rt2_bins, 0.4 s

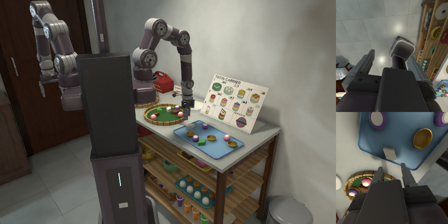R 175 -443 85, 1 1 -100, -87 49 0, 50. L 314 364 270, 0 0 -100, 27 -96 0, 94. Base. Camera -1199 -86 790, 89 -15 -43, -18 -98 -3

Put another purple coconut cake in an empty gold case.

0 57 124 127 127 128 116 121 128 128 128 128 128 128 0 128 128 128
